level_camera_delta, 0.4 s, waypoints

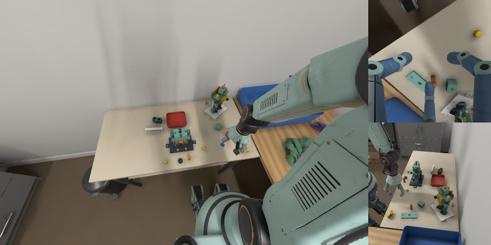R 241 595 242, -1 100 0, -62 -1 79, 64, tips 0 -40 147, 35 20 147, -35 20 147. Base. Camera 705, 0 85 53, 100 0 0

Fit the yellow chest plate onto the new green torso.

R598548476500556499501t500500500i500501500m500500499
